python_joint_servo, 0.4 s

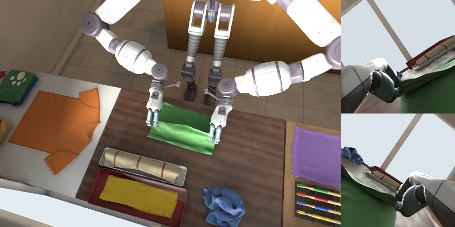R joints 77 51 -82 122 -17 -70 91, 711 -138 826, 56 0 -83, 83 0 56, 0, tips 21 49 152, 30 68 156, 5 68 154. L joints 103 51 -113 121 -15 -72 110, 725 160 831, 57 0 -82, -82 0 -57, 0, tips 22 -50 152, 31 -68 156, 6 -68 154. Torso joints 435. Base. Camera 1102 118 1812, -42 -17 -89, -26 96 -7
right.servo_j([1.335, 0.890, -1.440, 2.124, -0.295, -1.222, 1.585])
right.gripper.move(0.000)
right.move_thumb(0.021, 0.049, 0.152)
right.move_index(0.030, 0.068, 0.156)
right.move_middle(0.005, 0.068, 0.154)
left.servo_j([1.800, 0.887, -1.977, 2.104, -0.253, -1.254, 1.915])
left.gripper.move(0.000)
left.move_thumb(0.022, -0.050, 0.152)
left.move_index(0.031, -0.068, 0.156)
left.move_middle(0.006, -0.068, 0.154)
torso.move(0.435)
base.move(0.000, 0.000, 0.000)

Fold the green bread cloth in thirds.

right.servo_j([1.346, 0.896, -1.439, 2.132, -0.250, -1.223, 1.569])
right.gripper.move(0.060)
right.move_thumb(0.021, 0.018, 0.153)
right.move_index(0.029, 0.099, 0.154)
right.move_middle(0.006, 0.098, 0.154)
left.servo_j([1.808, 0.893, -1.973, 2.112, -0.209, -1.240, 1.897])
left.gripper.move(0.061)
left.move_thumb(0.022, -0.017, 0.153)
left.move_index(0.030, -0.098, 0.155)
left.move_middle(0.006, -0.098, 0.154)
